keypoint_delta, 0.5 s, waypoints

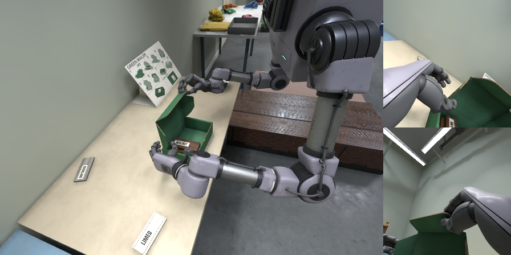R -69 453 718, -62 16 -77, -43 -89 17, 0, tips 16 38 124, 21 54 125, 5 52 126, -11 50 122, -28 48 108. L -140 532 477, -5 25 97, 100 0 5, 39, tips 15 -20 125, 23 -74 125, 5 -74 125, -13 -74 122, -34 -75 109. Base. Camera 714, -5 68 73, 100 7 0

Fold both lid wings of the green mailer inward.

R513499519503516500487488507t500490499i501510499m500511499r499511499l497514501 L475495490529507492520509504t500501500i500499500m500500500r500499500l500499500 B500500500
